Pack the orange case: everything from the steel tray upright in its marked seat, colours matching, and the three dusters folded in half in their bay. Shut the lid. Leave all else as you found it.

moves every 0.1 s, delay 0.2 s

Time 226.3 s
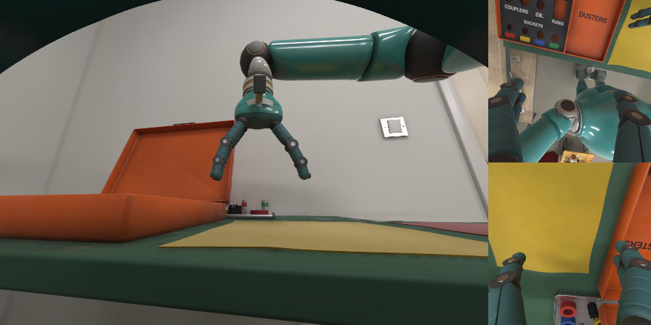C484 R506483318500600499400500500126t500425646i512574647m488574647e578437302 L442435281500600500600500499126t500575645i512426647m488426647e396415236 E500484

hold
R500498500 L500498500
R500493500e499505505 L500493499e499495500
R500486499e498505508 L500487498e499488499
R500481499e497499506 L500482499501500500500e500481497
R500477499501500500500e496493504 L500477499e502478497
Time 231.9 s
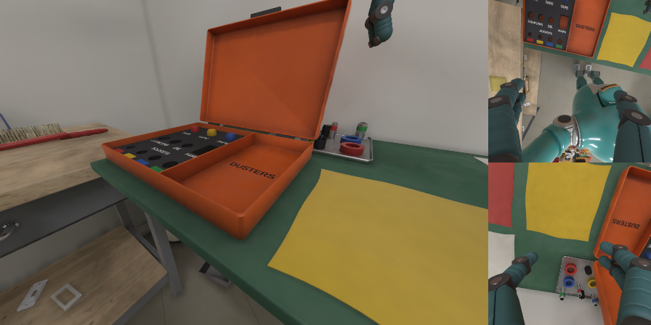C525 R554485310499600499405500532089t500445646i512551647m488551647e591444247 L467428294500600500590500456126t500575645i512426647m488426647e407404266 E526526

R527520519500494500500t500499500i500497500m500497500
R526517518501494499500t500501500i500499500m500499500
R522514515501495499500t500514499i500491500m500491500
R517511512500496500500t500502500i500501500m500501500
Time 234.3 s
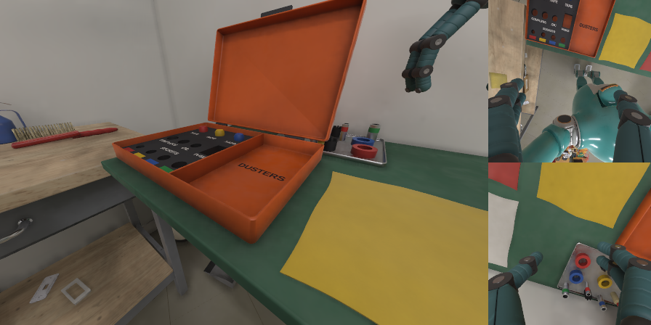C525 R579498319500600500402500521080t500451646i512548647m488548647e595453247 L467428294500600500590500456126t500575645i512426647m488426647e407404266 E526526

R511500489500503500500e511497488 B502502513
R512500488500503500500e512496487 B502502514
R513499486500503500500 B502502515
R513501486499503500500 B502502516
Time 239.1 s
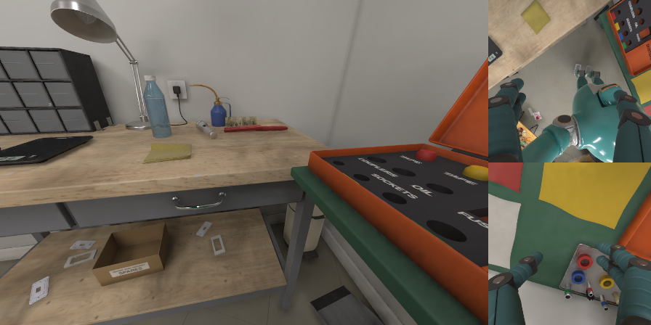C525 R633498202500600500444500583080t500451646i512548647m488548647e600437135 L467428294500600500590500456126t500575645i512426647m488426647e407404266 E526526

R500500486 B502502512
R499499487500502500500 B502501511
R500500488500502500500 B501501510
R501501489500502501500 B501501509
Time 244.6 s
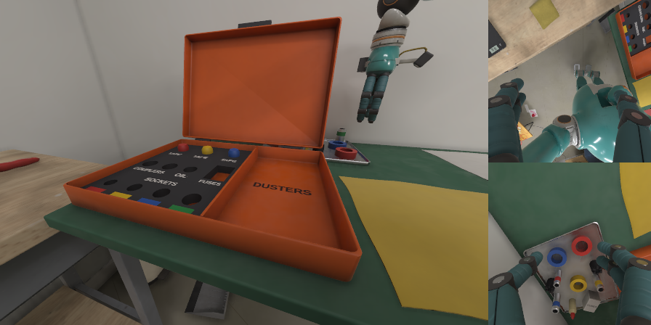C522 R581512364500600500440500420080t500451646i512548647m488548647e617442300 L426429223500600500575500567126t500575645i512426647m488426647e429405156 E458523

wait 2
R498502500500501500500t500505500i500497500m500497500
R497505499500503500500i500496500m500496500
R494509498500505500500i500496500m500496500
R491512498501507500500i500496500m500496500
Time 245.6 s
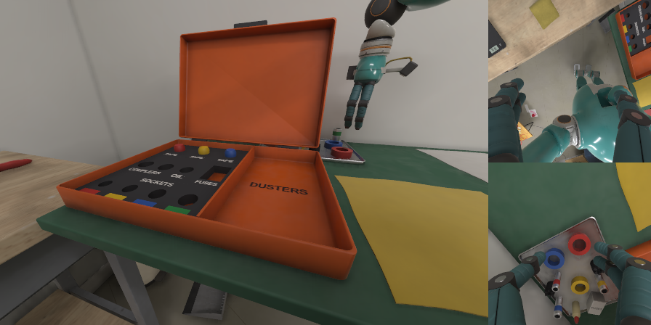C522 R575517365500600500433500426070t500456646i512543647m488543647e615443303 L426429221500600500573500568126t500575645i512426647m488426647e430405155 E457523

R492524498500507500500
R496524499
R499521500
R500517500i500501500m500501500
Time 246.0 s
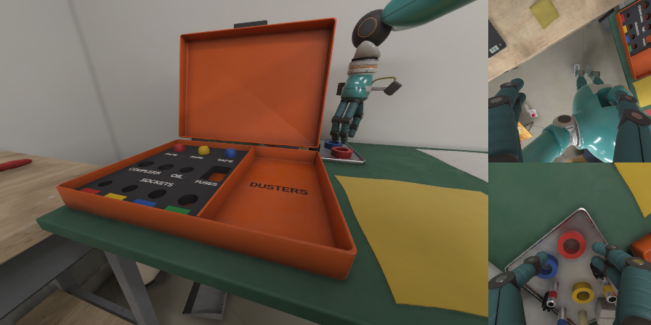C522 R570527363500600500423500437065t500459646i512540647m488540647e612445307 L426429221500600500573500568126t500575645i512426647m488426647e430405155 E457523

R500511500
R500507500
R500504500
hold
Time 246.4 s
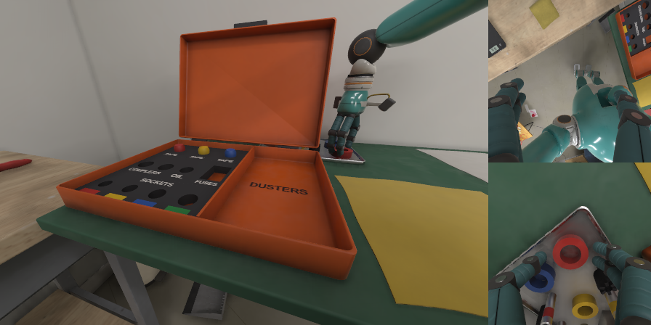C522 R569534363500600500422500437067t500457646i512541647m488541647e611446309 L426429221500600500573500568126t500575645i512426647m488426647e430405155 E457523

hold
hold
Rt500508500i500492500m500492500
Rt500512500i500488500m500488500
Rt500512500i500488500m500488500
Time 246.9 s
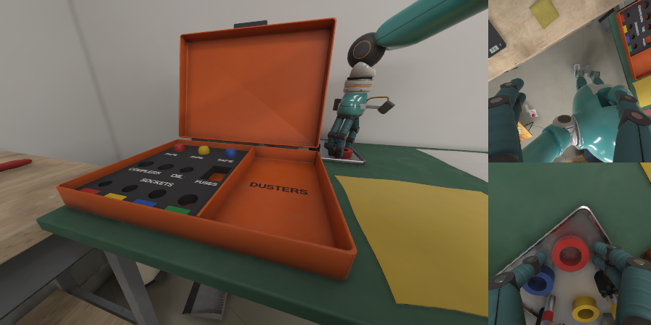C522 R569535363500600500422500437067t500458646i512541647m488541647e611446309 L426429221500600500573500568126t500575645i512426647m488426647e430405155 E457523

Rt500512500i500488500m500488500
Rt500503499i500498499m500498499
Rt500509497i500495498m500495498
Rt500515495i500490497m500490497
Rt500515496
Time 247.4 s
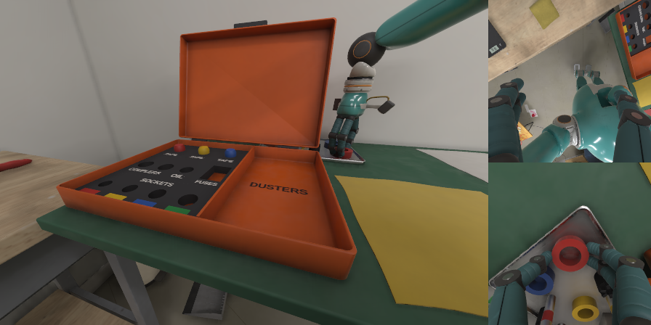C522 R569535363500600500422500437048t500467646i512532647m488532647e611446309 L426429221500600500573500568126t500575645i512426647m488426647e430405155 E457523

Rt500516496i500487497m500487497
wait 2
R500496500
R501491500
R502483499
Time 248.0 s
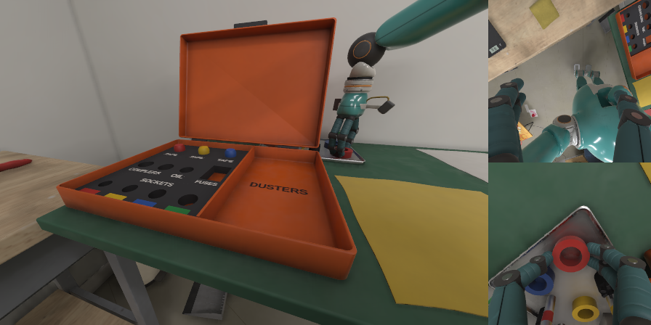C522 R569535363500600500422500437046t500469645i512531646m488532646e611446309 L426429221500600500573500568126t500575645i512426647m488426647e430405155 E457523

R502477498
R503469494
R502466488500499500500
R498473475500494500500e513494480
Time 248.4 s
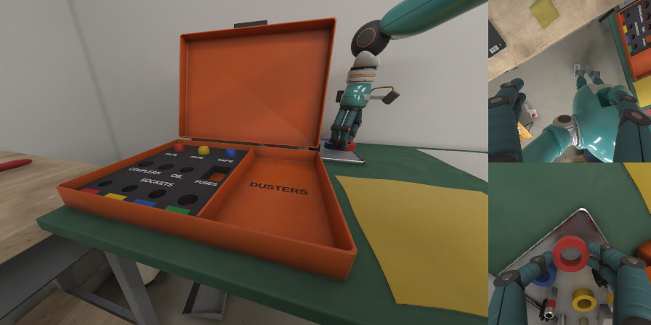C522 R570529363500600500422500437046t500469645i512531646m488532646e612445307 L426429221500600500573500568126t500575645i512426647m488426647e430405155 E457523

R494484461500488500500
R492492454499486500500
R491495453499487500500
R485497455499486500500
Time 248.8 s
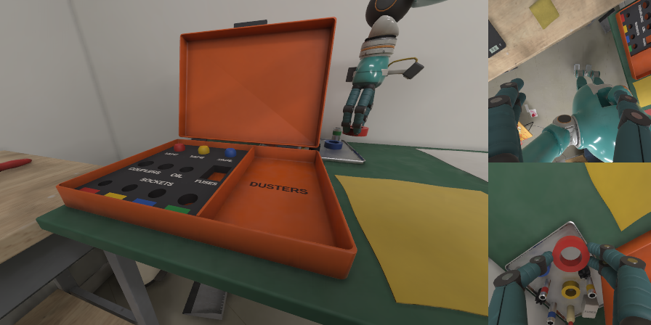C522 R569517353500600501429500430046t500469645i512531646m488532646e618441298 L426429221500600500573500568126t500575645i512426647m488426647e430405155 E457523

R479497459500485500500
R471498467500484500500
R464499476499484500500
R457499486499484500500
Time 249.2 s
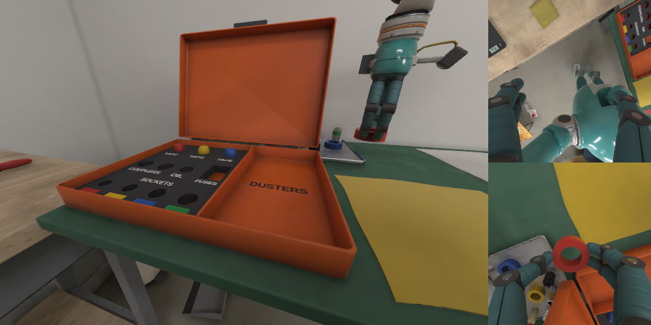C522 R563515333500600501445501416046t500469645i512531646m488532646e622439290 L426429221500600500573500568126t500575645i512426647m488426647e430405155 E457523

R454499494499484500500
R452500499499484501500
R451500501500485501500
R452500503500485500500
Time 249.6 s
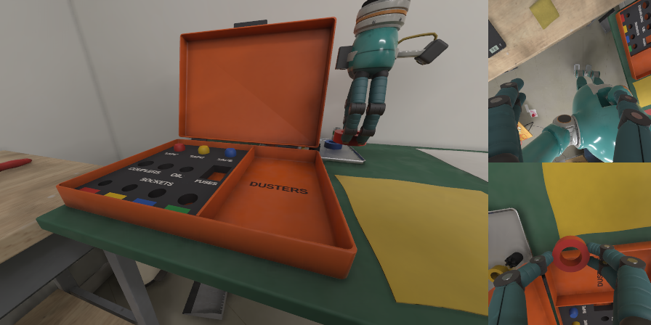C522 R546515326501600500467500406046t500469645i512531646m488532646e615442302 L426429221500600500573500568126t500575645i512426647m488426647e430405155 E457523

R452500505500485500500e458513537
R452501508500485500500e457511532
R453501511500486500500e456509527
R454502513500488500500
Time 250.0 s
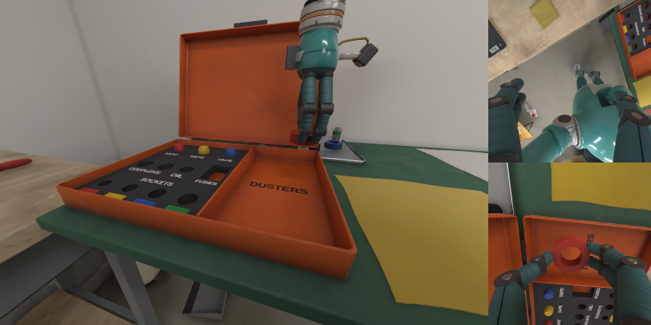C522 R525515327500600500490500401046t500469645i512531646m488532646e598448320 L426429221500600500573500568126t500575645i512426647m488426647e430405155 E457523

R454500516501489501500
R456501518500489501500
R457501520500489500500
R457501521501489500500
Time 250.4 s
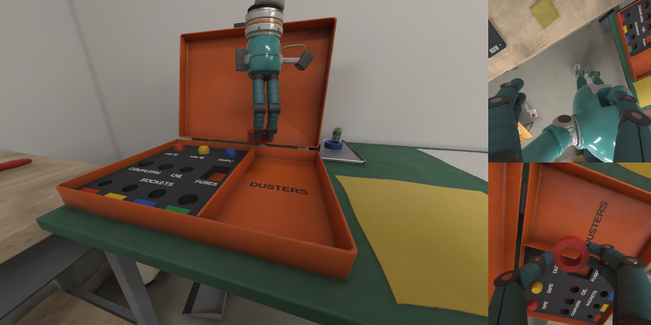C522 R505516332500600500509500400046t500469645i512531646m488532646e579452330 L426429221500600500573500568126t500575645i512426647m488426647e430405155 E457523

R456501521501489500500e456506506
R456501521500489501500e456505503
R457501522500489501500e455506500
R457501522501490500500e454507497
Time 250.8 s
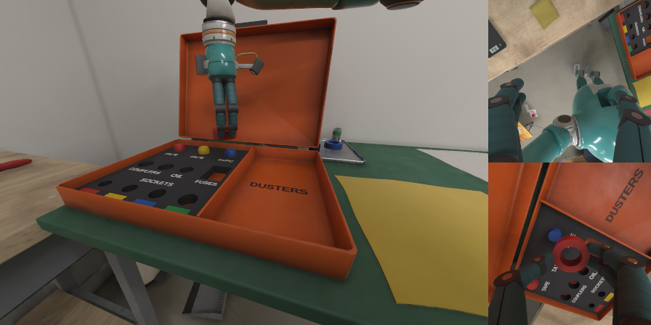C522 R486516341501600500525499403046t500469645i512531646m488532646e560456334 L426429221500600500573500568126t500575645i512426647m488426647e430405155 E457523

R457502521501490500500e452506494
R460503520501490500500
R464504519501490501500
R475510516501494501500
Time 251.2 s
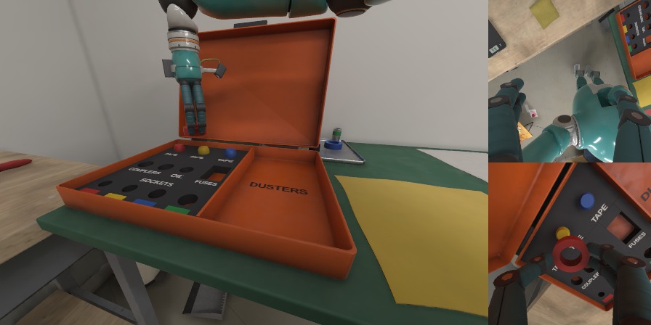C522 R469516349501600499538499408046t500469645i512531646m488532646e539459333 L426429221500600500573500568126t500575645i512426647m488426647e430405155 E457523

R485515513
R492513509
R496509505
R498504502
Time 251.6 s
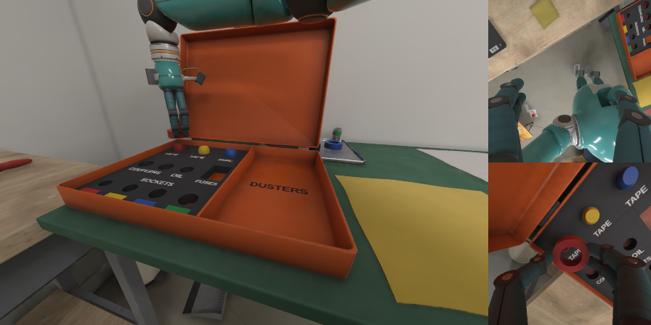C522 R456520356500600500549500413046t500469645i512531646m488532646e524463329 L426429221500600500573500568126t500575645i512426647m488426647e430405155 E457523

hold
hold
R500500500
hold
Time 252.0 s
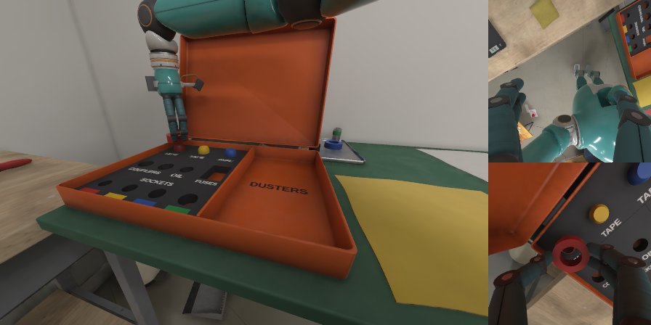C522 R454523358500600500549500413046t500469645i512531646m488532646e522464328 L426429221500600500573500568126t500575645i512426647m488426647e430405155 E457523

R500501501
R500503501
R500504502
R500505503
R499505502
R499506501
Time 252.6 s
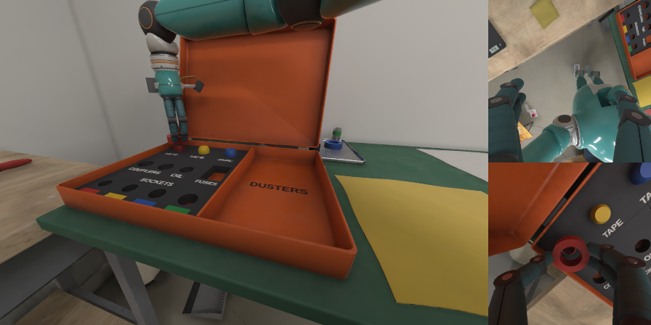C522 R454524359500600500548500413046t500469645i512531646m488532646e522465328 L426429221500600500573500568126t500575645i512426647m488426647e430405155 E457523

R500506500
R500506500
R500505500
R500505500
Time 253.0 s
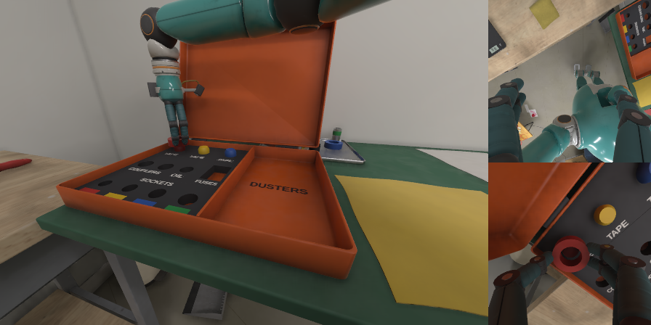C522 R453526359500600500548500412046t500469645i512531646m488532646e521466328 L426429221500600500573500568126t500575645i512426647m488426647e430405155 E457523

R500506500
R500505500
R500504500
hold
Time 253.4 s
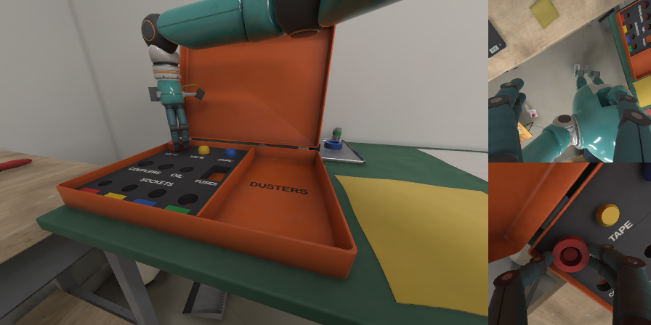C522 R453529359500600500548500413046t500469645i512531646m488532646e521468328 L426429221500600500573500568126t500575645i512426647m488426647e430405155 E457523

R500501500
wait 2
Rt500510498i500492499m500491499
Rt500502500i500498500m500498500
Rt500499500i500501500m500501500
Rt500498500i500502500m500502500
Rt500497500i500504500m500504500
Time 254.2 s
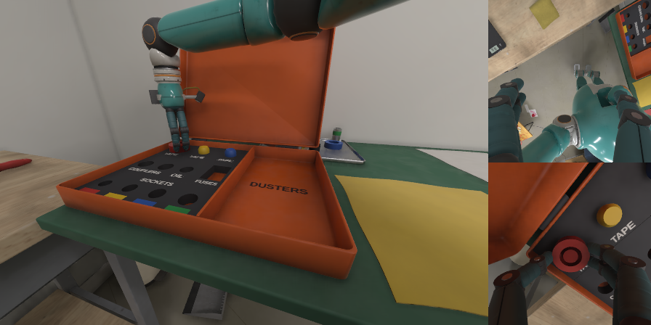C522 R453530359500600500548500412048t500467646i512532647m488532647e521468328 L426429221500600500573500568126t500575645i512426647m488426647e430405155 E457523

R500500500t500495500i500505500m500505500
Rt500493500i500506500m500506500
hold
hold
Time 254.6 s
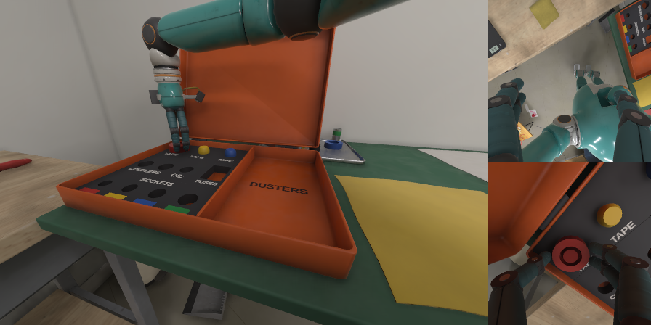C522 R453530359500600500548500412054t500464646i512536647m488536647e521468328 L426429221500600500573500568126t500575645i512426647m488426647e430405155 E457523

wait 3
R500497500t500498500i500502500m500502500
R500492499
R500484499
R502478498
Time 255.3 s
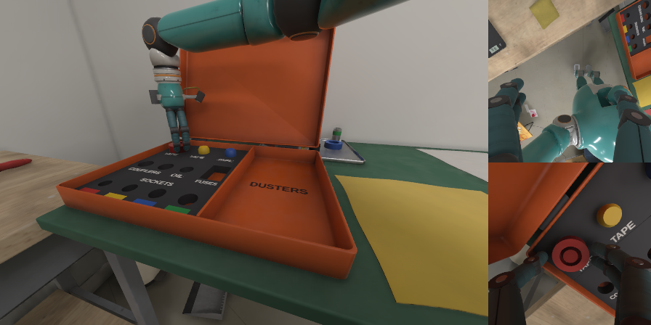C522 R453530359500600500548500413064t500459645i512540647m488540647e521468328 L426429221500600500573500568126t500575645i512426647m488426647e430405155 E457523

R507472495e509482502
R514471491500501500500e519481506
R527478486500503500500e535485511
R538493480499504499500e547492514
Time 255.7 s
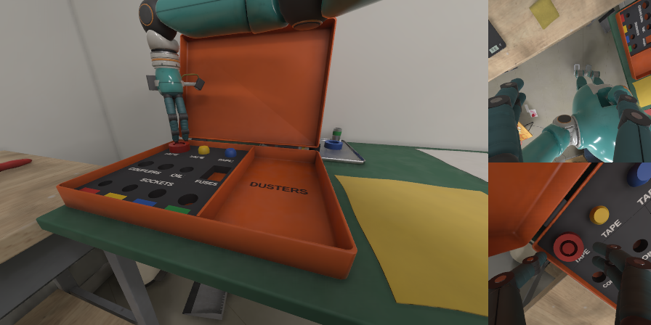C522 R455521358500600500548500413067t500457645i512541646m488541647e524463328 L426429221500600500573500568126t500575645i512426647m488426647e430405155 E457523

R544496478499505500500
R545499477499505500500
R544498477500504500500
R544499476499504500500
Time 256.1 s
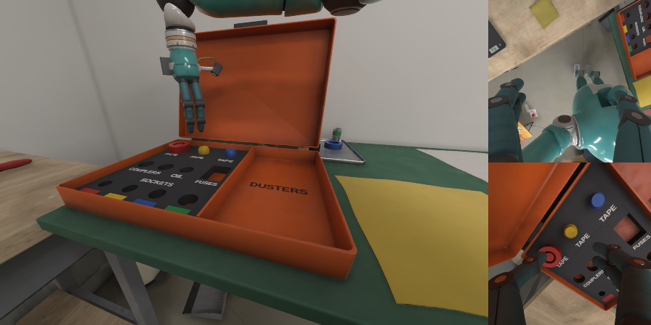C522 R469515350500600500544500410067t500457645i512541646m488541647e542458333 L426429221500600500573500568126t500575645i512426647m488426647e430405155 E457523

R543499476499505500500e545491496
R544499477499505500500e544490493
R544499478499505500500e544490491
R545501478499504499500
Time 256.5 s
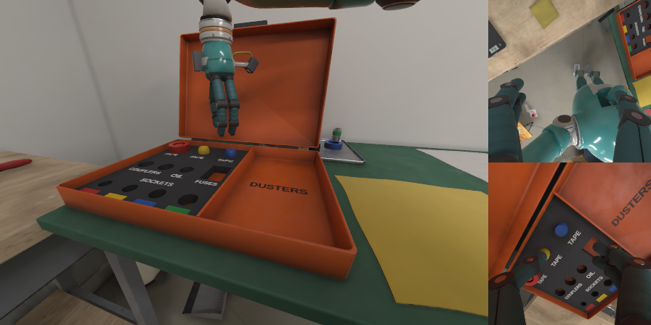C522 R488515340500600501537501407067t500457645i512541646m488541647e563456334 L426429221500600500573500568126t500575645i512426647m488426647e430405155 E457523

R545499480499504499500
R546497483500505500500
R547499486500504500500
R548499488499503500500
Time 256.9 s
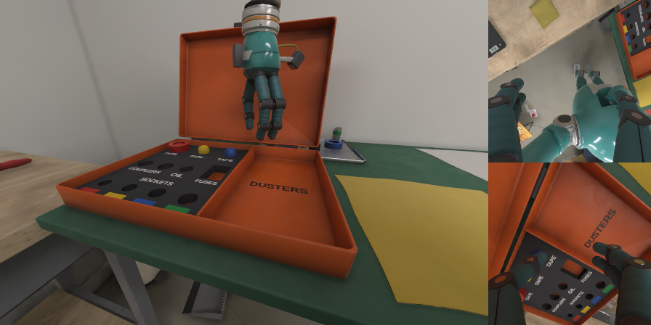C522 R508514331500600500531500405067t500457645i512541646m488541647e583451329 L426429221500600500573500568126t500575645i512426647m488426647e430405155 E457523

R548498492499503499500
R548499495499503499500
R549499496499503500500
R550498498500503500500
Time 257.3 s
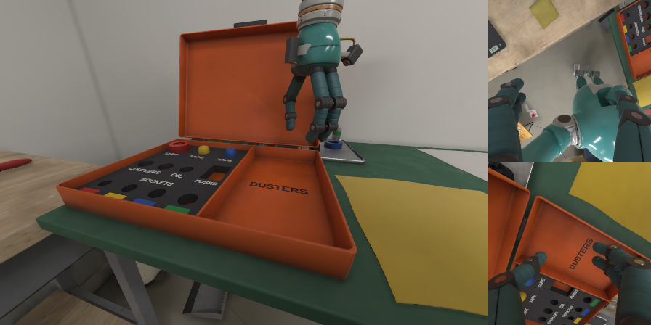C522 R526514326499600500526500403067t500457645i512541646m488541647e602446316 L426429221500600500573500568126t500575645i512426647m488426647e430405155 E457523

R550499500500503499500
R548499504500503499500e525492459
R544499514500503499500e518496468
R540499526500503500500
